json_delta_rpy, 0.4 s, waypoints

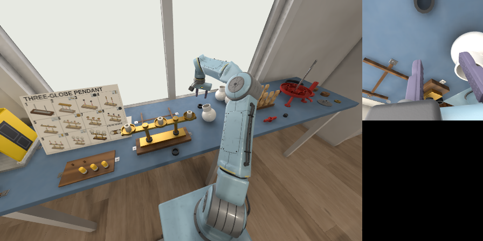R 647 -167 998, 0 1 -100, -65 -76 0, 47. Base. Camera 18 159 1429, 69 -23 -69, -32 -95 0

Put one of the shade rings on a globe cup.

{"arm": {"position": {"x": 39.2, "y": -27.6, "z": -84.7}, "rotation": {"roll": -0.3, "pitch": -0.3, "yaw": 25.1}}, "base": {"forward": 0.0, "left": 0.2, "turn_left": 0.0}}
